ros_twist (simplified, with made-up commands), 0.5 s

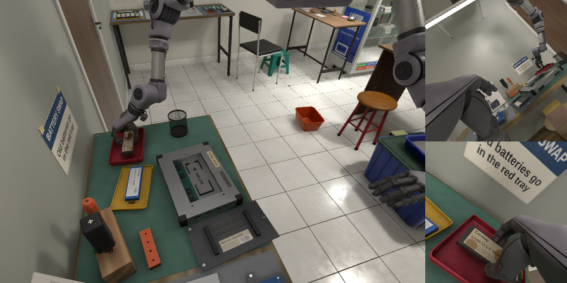R 55 -658 47, 1 0 -100, 8 -100 0, 42, tips 15 19 124, 23 76 125, 5 76 125, -12 43 56, -28 41 51. L 508 105 161, 0 -68 -73, 0 73 -68, 96, tips 15 12 123, 26 -105 124, 5 -106 125, -16 -106 122, -40 -102 103. Base. Camera 827 -394 688, -75 9 -66, 12 99 0

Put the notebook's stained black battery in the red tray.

right_twist: {linear: {x: -0.001, y: 0.000, z: -0.023}, angular: {x: 0.00, y: 0.02, z: 0.00}}
right_gripper: {position: 0.027}
right_thumb: {thumb_x: 0.000, thumb_y: 0.000, thumb_z: 0.000}
right_index: {index_x: 0.000, index_y: 0.000, index_z: 0.000}
right_middle: {middle_x: 0.000, middle_y: 0.000, middle_z: 0.000}
right_ring: {ring_x: 0.000, ring_y: 0.000, ring_z: 0.000}
right_little: {little_x: 0.000, little_y: 0.000, little_z: 0.000}
left_twist: {linear: {x: 0.000, y: 0.000, z: 0.000}, angular: {x: 0.00, y: 0.00, z: 0.00}}
left_gripper: {position: 0.096}
left_thumb: {thumb_x: 0.000, thumb_y: 0.000, thumb_z: 0.000}
left_index: {index_x: 0.000, index_y: 0.000, index_z: 0.000}
left_middle: {middle_x: 0.000, middle_y: 0.000, middle_z: 0.000}
left_ring: {ring_x: 0.000, ring_y: 0.000, ring_z: 0.000}
left_little: {little_x: 0.000, little_y: 0.000, little_z: 0.000}
cmd_vel: {linear: {x: 0.000, y: 0.000}, angular: {z: 0.000}}
